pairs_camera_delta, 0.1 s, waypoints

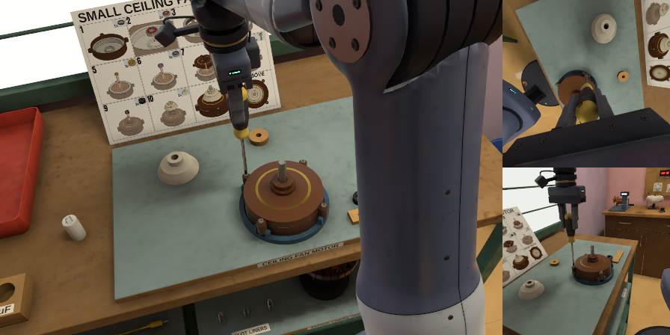R -26 -97 690, 8 67 74, -22 -71 67, 33. Base. Camera 674, -8 -68 -73

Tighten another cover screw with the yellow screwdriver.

position x=+0 y=-2 z=+0 rotation rx=+1.0 ry=+6.5 rz=+7.4 grip=-9 | base forward=+1 left=+1 turn_left=+0.0
